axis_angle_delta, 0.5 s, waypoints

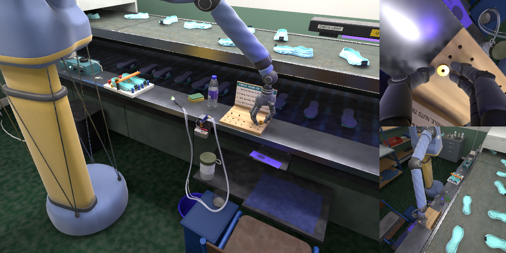R 295 -1111 790, 0 1 -100, -43 90 0, 33, tips 0 -29 177, 15 27 178, -15 27 178. Base. Camera -1010 -1080 1562, 80 24 -55, 30 -96 1

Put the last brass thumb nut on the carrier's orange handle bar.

position: 0.0 0.0 -0.1; rotation: 0.75 0.43 -0.50 0.1; gripper: 2.5; thumb: 0.0 0.1 0.0; index: 0.0 -0.8 0.0; middle: 0.0 -0.8 0.0
base: 0.0 0.0 0.0
